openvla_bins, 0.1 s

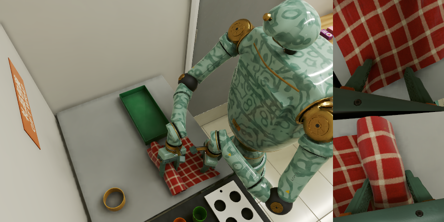R 8 258 1059, -15 88 46, -83 14 -54, 59. L 164 233 1102, -18 59 79, 11 -78 61, 60. Base. Camera 1026, 1 -61 -79

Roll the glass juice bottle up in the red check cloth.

128 129 129 127 128 128 164 128 119 117 128 128 128 139 128 128 128
